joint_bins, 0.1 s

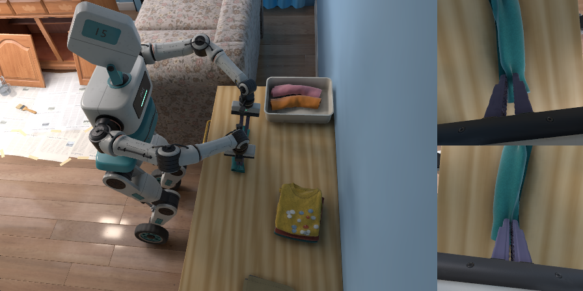R joints 97 21 -116 66 -59 68 -54, 550 -107 36, -10 23 -97, 100 0 -10, 4. L joints 95 15 -114 61 -60 70 -52, 549 67 34, -11 -22 -97, -99 0 12, 12. Torso joints 306. Base. Camera 759 -1084 1493, -17 58 -79, 98 14 -11

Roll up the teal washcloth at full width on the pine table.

128 129 128 131 127 127 129 8 129 129 128 131 128 127 130 16 128 129 128 128
